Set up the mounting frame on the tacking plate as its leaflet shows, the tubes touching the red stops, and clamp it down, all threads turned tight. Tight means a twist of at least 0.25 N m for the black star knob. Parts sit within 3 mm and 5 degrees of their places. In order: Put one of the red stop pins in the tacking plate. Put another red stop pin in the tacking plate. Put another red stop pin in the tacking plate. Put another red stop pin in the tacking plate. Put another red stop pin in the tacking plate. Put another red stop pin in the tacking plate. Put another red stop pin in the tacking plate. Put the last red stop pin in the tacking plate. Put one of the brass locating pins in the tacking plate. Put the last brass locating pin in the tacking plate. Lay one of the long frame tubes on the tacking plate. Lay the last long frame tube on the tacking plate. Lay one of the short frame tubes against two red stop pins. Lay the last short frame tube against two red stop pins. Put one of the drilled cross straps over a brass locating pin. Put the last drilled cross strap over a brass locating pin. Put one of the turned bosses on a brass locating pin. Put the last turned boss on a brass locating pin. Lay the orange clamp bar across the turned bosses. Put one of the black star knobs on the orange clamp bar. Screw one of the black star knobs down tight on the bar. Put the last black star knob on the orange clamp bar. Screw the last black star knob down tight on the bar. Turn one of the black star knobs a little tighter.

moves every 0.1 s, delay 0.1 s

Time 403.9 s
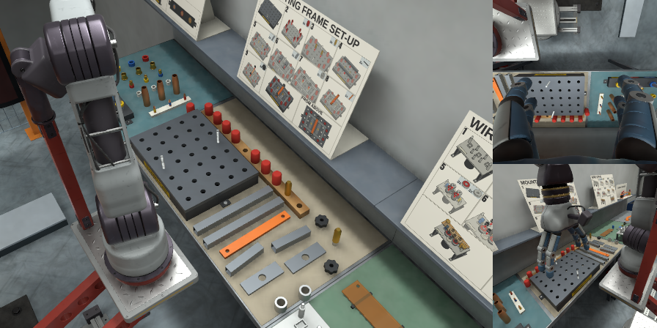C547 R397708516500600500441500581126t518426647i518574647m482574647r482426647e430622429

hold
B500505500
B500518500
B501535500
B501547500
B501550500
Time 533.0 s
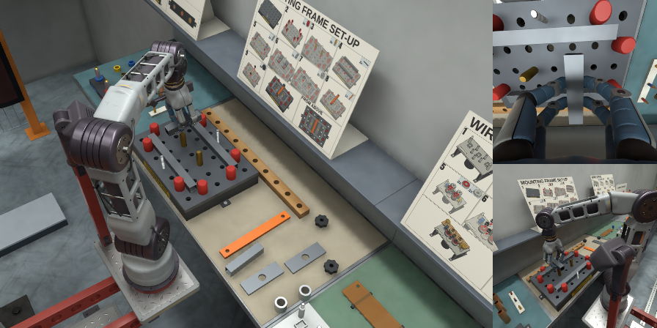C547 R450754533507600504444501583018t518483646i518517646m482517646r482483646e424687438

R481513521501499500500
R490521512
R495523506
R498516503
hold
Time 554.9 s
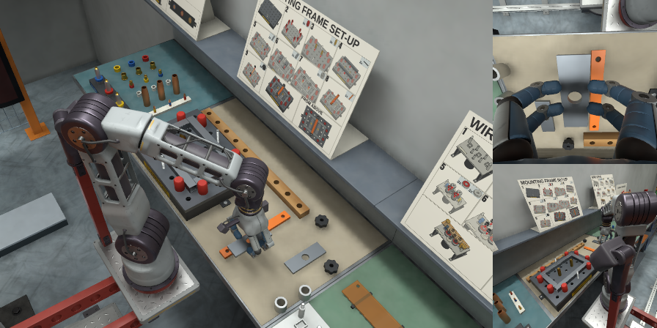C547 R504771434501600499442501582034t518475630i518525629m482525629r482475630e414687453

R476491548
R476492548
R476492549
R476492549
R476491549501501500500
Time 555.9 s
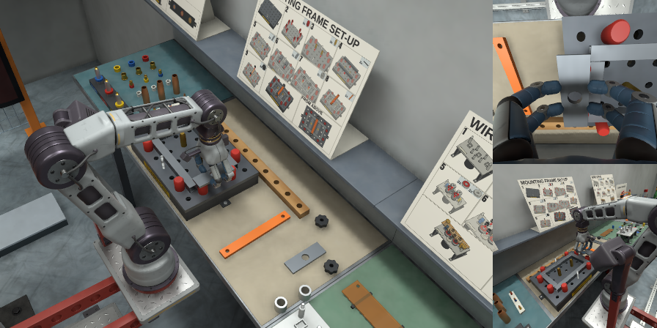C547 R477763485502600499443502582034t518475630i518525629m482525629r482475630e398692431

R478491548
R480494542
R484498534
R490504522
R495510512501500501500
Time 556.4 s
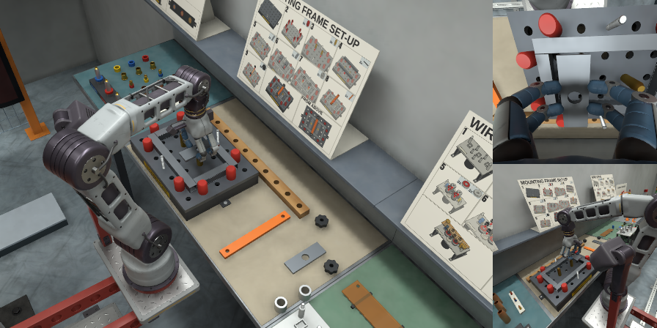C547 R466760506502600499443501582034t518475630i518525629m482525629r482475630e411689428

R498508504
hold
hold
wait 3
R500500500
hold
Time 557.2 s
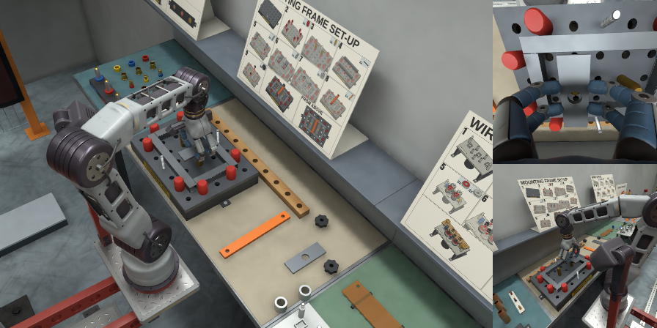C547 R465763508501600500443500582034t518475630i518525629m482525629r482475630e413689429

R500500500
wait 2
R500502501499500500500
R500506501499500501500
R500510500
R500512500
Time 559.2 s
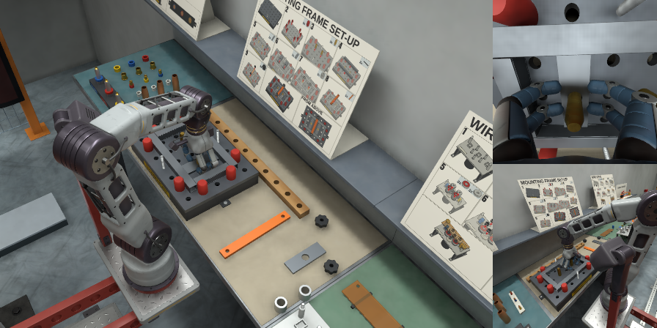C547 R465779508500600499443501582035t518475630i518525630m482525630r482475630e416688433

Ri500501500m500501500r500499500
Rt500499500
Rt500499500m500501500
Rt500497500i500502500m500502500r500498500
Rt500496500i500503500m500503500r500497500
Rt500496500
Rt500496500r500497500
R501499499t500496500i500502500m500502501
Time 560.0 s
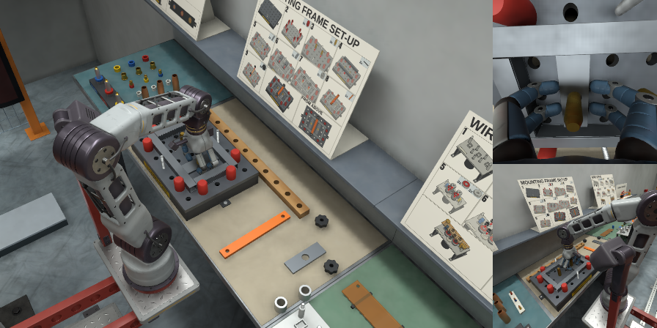C547 R465779508500600499443501582041t518472630i518529629m482529629r482472630e416688433

R501490499
R501478498500499500500i500500501m500500501
R503465495t500497501i500499500m500499500r500500501
R508460491t500500501
R518469480t500502500i500500501
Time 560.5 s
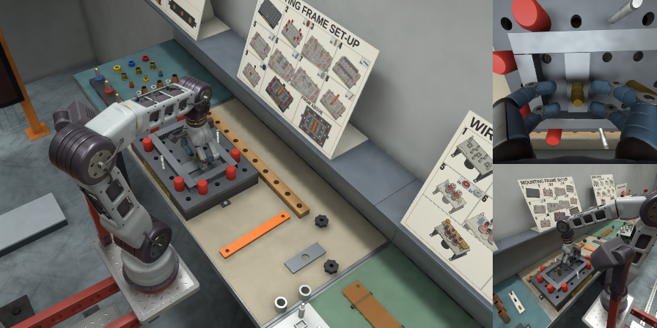C547 R466768507500600499443501582046t518468630i518530630m482530630r482470630e414688430

R527484470t500502500i500501501m500501500r500499500
R532497463r500499500
R535504461
R536507459
R536508459t500499500i500501500
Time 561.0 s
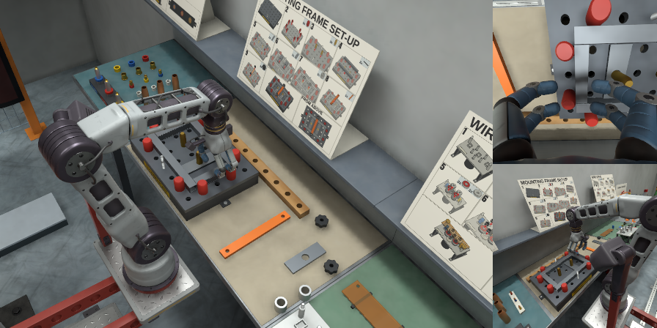C547 R482762490500600500443500582044t518470630i518530631m482530630r482470630e406689433

R535508459
R536508460
R536508460
R536509459m500501500r500499500
R536508459
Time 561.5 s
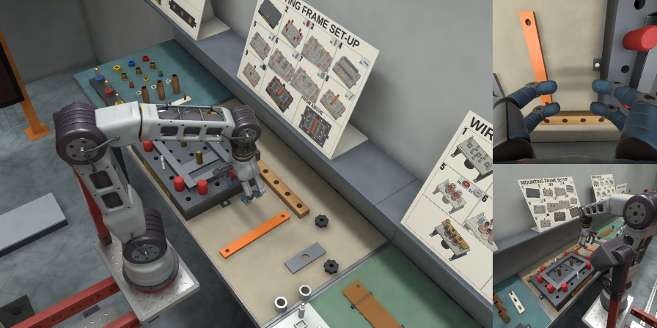C547 R501766468500600500443500582046t518469630i518531631m482530630r482469630e410687445

R536508460
R537508460500501499500
R537508459i500501500
R536508459
R536509460
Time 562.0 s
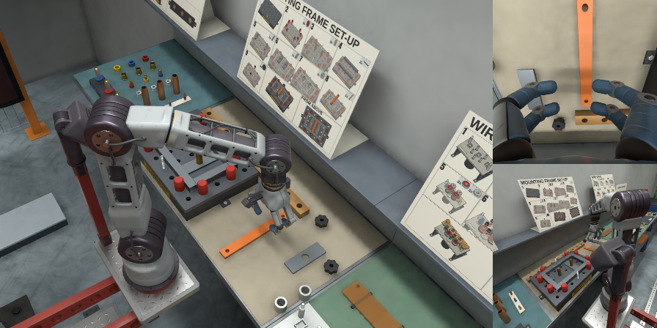C547 R521770447500600501443500582046t518469630i518531631m482531630r482469630e426686450

R535510461
R533511464t500499500m500501500r500499500
R525515473
R517520482
R509523490
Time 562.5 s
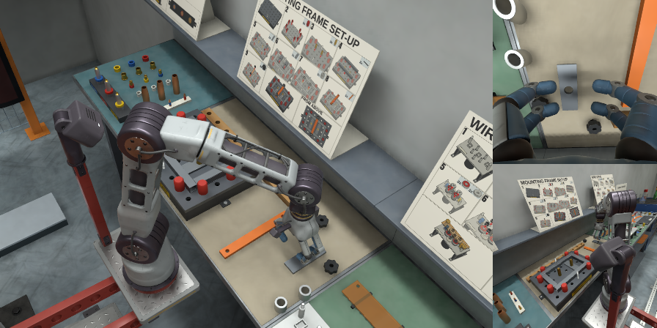C547 R537776430500600500443500582048t518468630i518532631m482532630r482468630e446687446

R504524496
R501515499
hold
R500500500500500499500
hold
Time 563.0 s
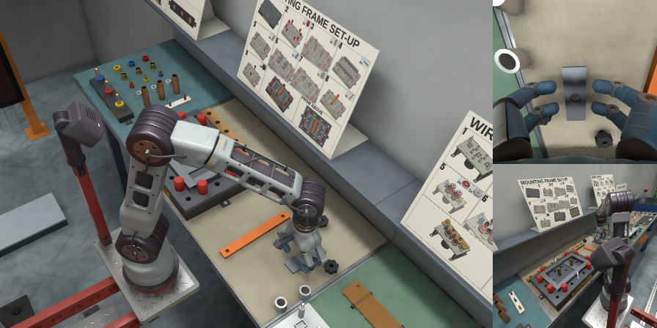C547 R539784428501600500443501582048t518468630i518532631m482532630r482468630e451689445

hold
R500509500
R501517500
R501520500
R500516500
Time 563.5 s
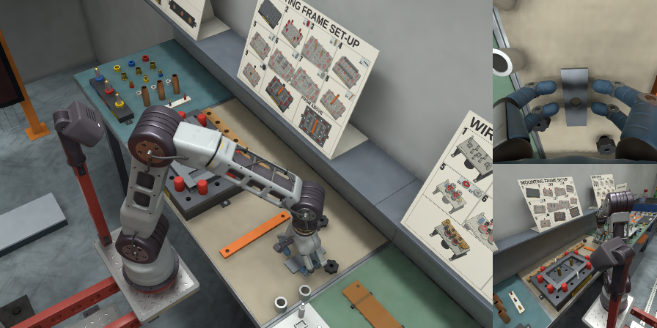C547 R539788428501600500443501582048t518468630i518532631m482532630r482468630e452689445

R500509500
R500503500
Rt500501500i500499500m500498500r500502500
Rt500505501i500495501m500495501r500505501
hold
Rt500504500m500495500r500505500
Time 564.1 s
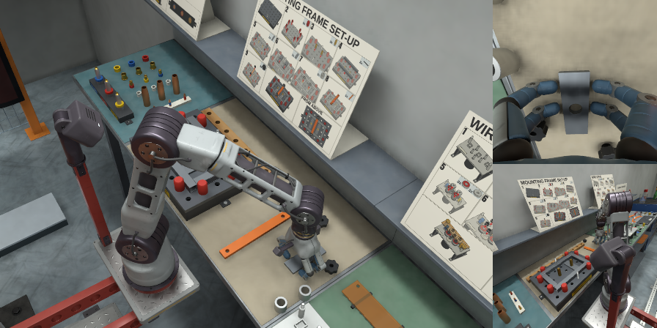C547 R539792428501600500443501582043t518471631i518530630m482529630r482470631e454689445

Rt500505500i500495500m500495500r500505500
Ri500495500m500499500r500505500
Rt500498500r500501500
Rt500501498i500495498m500494498r500506498
Rt500509495i500483493m500482492r500517492
Rt500518491i500474486m500473485r500526485
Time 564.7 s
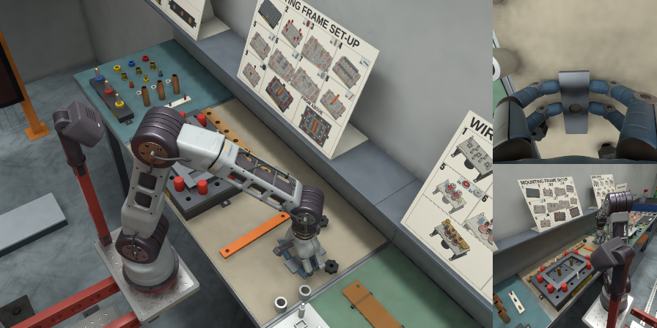C547 R539792428501600500443501582037t518473630i518526630m482527630r482474630e454689445

Rt500518491i500473485m500471484r500528483
Rr500528484
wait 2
R500489500
R499477500500500500500
R498462501
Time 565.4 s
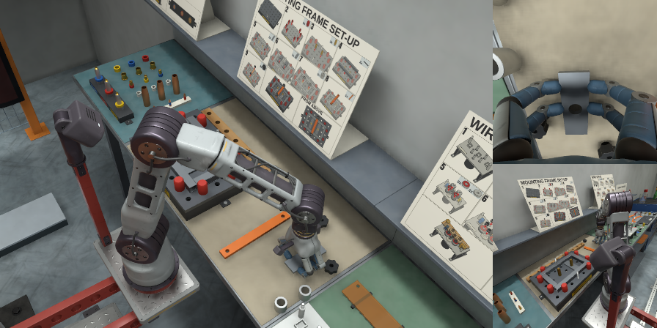C547 R539789428501600500443501582034t519475630i518525629m482525629r482475630e453689445

R496454505
R488455514
R478464525
R469478533
R465489538
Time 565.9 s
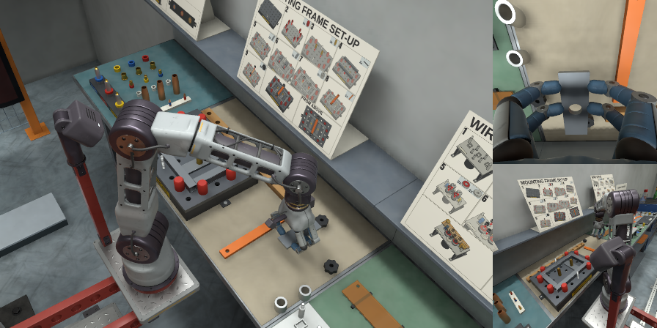C547 R532769435501600499443501582034t519475630i518525629m482525629r482475630e441687448

R464494540
R463495540
R463496540
R463496540
R463496540
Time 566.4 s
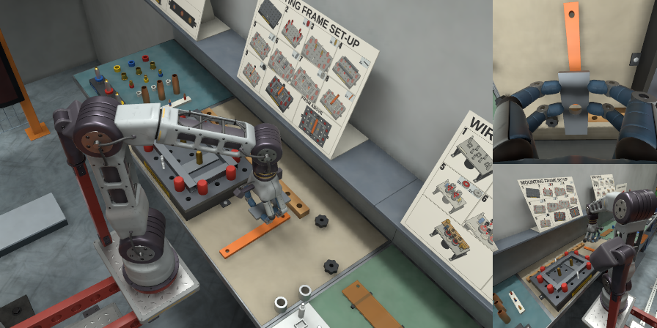C547 R512766456501600499443501582034t519475630i518525629m482525629r482475630e420686450

R463495540
R463495540
R464495541
R464496541
R463496540
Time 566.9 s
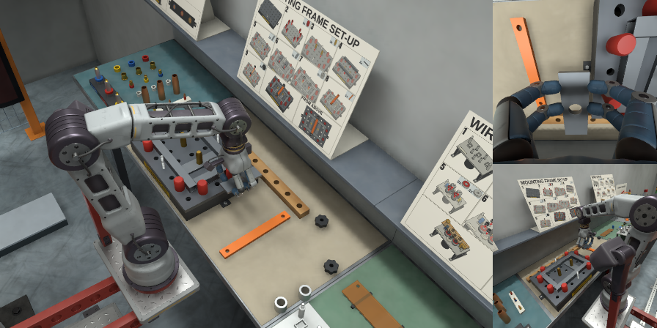C547 R492764477502600499443502582034t519475630i518525629m482525629r482475630e405688442

R463496540
R464495541
R464495541
R464495541
R464495541
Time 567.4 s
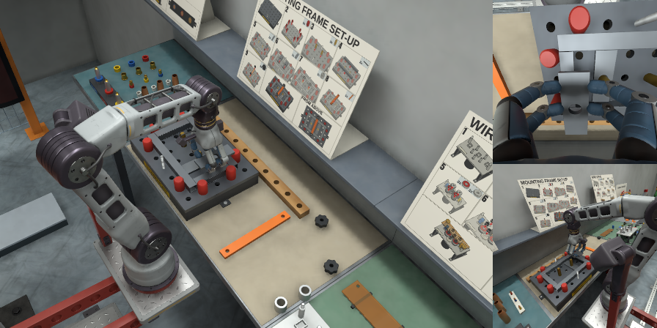C547 R472762498501600499443502582034t519475630i518525629m482525629r482475630e407690429

R464496541
R464496541
R464496541
R469497536
R475500528
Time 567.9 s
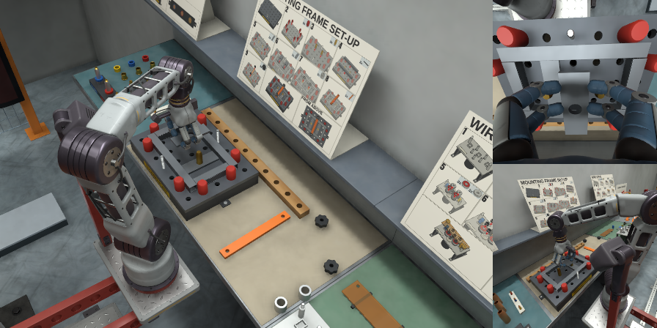C547 R452760519501600499443501582034t519475630i518525629m482525629r482475630e419688429

R484506518
R492510510
R498508504
hold
hold
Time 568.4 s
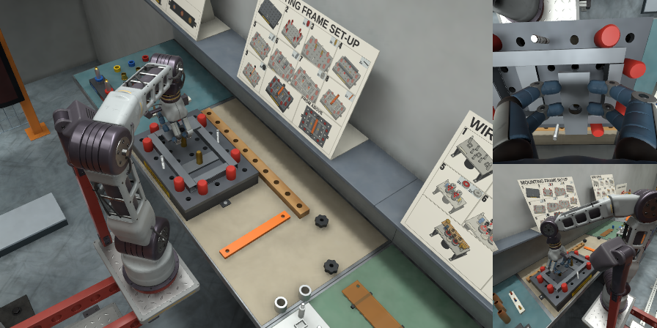C547 R446763525501600500443501582034t519475630i518525629m482525629r482475630e423687434

hold
R500502501
R500506501
R500510500
R500512500
R500516500
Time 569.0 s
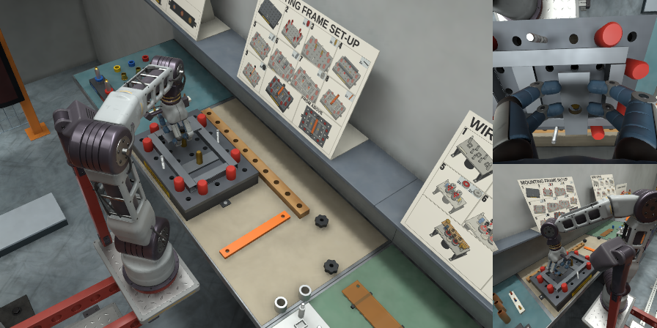C547 R447766525500600500443500582034t519475630i518525629m482525629r482475630e423687435

R500518500
R500519500
R500518500
R500515500
R500511499
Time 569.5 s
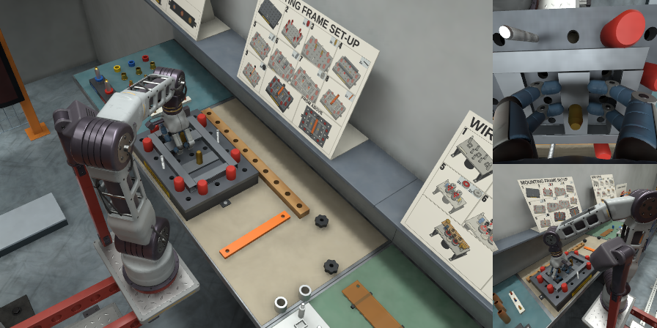C547 R447775526500600500443500582034t519475630i518525629m482525629r482475630e424687437

R500506500
hold
hold
hold
R500500500t500513494i500479490m500478490r500522489
Rt500505498i500492497m500492497r500509497
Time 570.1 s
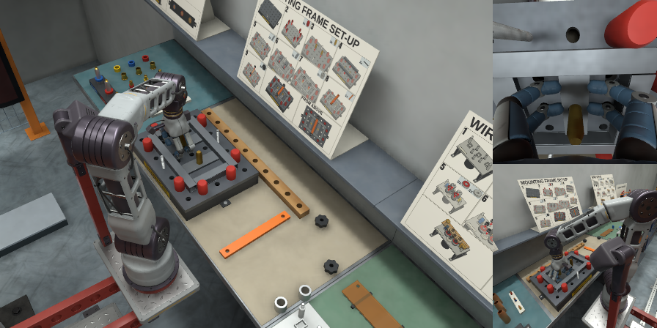C547 R447779525501600500443500582034t519475630i518525629m482525629r482475630e424686438

Rt500499500i500499500m500499500r500501500
Ri500501500m500501500r500499500
Rt500499500
Rt500499500i500501500
Rt500497500i500503500m500502500r500498500
Rm500503500r500497500
Ri500504500m500503500
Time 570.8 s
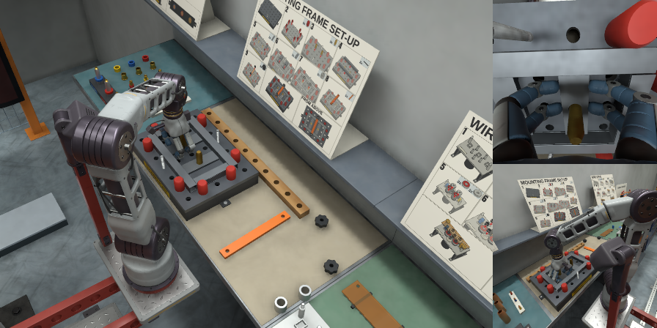C547 R447778525501600500443500582039t519472630i518527630m482527630r482473630e424687438

Rm500503500
R499499500m500503500
R499491501i500504500r500499500
R500480501
R501468498i500501500
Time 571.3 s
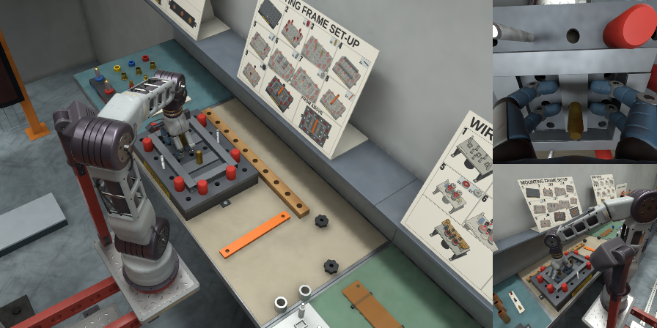C547 R446776525500600500443500582045t519470630i518530630m482530630r482470630e424687437

R504461494m500499500
R508465486
R512474480i500499501m500499501
R511485482m500500501
R508493488
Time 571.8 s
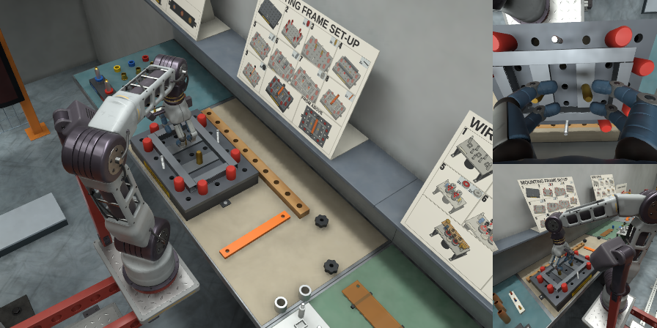C547 R450759519501600501443500582045t519470630i518530630m482530630r482470630e421688430

R504499494
hold
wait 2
Rt500499502i500502502m500502502r500498502
Rt500491509i500511510m500511510r500489510
Rt500478516i500527516m500527516r500473517
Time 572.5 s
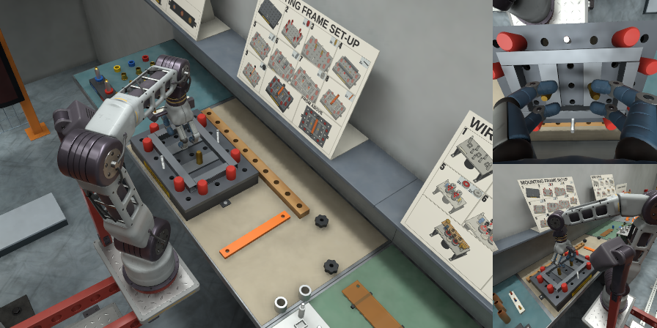C547 R452759517501600500443500582045t519469631i518530631m482530631r482470631e419688428

Rt500463514i500532514m500532514r500467514
Ri500527506m500527506r500473506
Rt500481500i500518500m500518500r500482500
Rt500492499
hold
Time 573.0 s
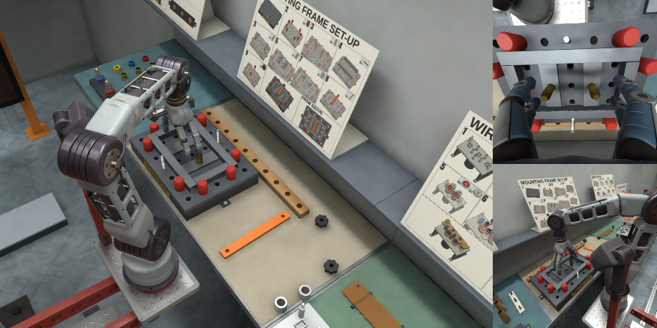C547 R452759517501600500443500582123t519430648i518569647m482569647r482431647e419688428

hold
R504497492t500501499i500499500m500499500r500501500
R509494484t500502499i500498500m500498500r500502500
R515495474t500502501i500496502m500496502r500504502
R520499467t500510503i500484504m500484504r500516504
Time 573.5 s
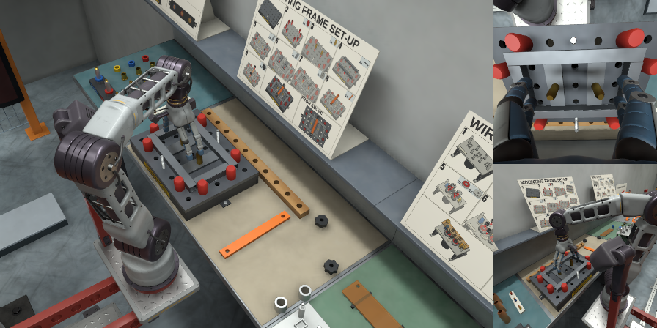C547 R454757514501600500443500582126t519428646i518572646m482572647r482428647e417689426

R522500463t500503500i500497500m500497500r500503500
R522501463t500502498i500499498m500500498r500501498
R522501463t500500498i500502497m500503497r500497497
R523500462t500503500i500498499m500499499r500501499
R523500462t500505500i500496500m500496500r500504500
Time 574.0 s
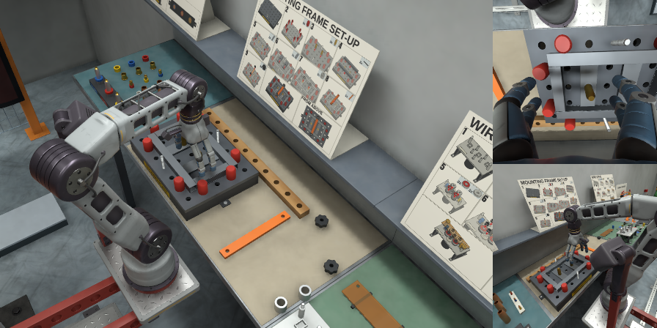C547 R465757495500600501443500582116t519433646i518565647m482566647r482434647e404692422

R523500463499499500500t500505500i500495500m500495500r500505500
R523500463t500504500i500495500
R523500463i500495500m500496500r500504500
R523500463t500502500i500495500m500496500r500504500
R523501463t500504500i500495500m500496500r500505500
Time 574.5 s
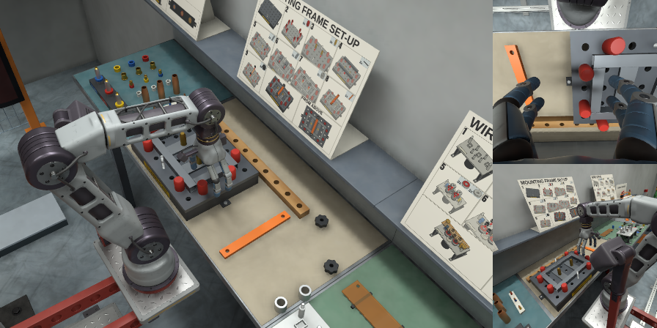C547 R478757475500600501442499582103t519439647i518559647m482560647r482440647e393693433

R523501463t500506500i500495500m500496500r500505500
R523500462t500504500i500495500m500496500r500505500
R523500462t500506500i500495500m500495500r500505500
R524501463t500503500i500495500m500494500r500505500
R524500463t500505500i500495500r500505500
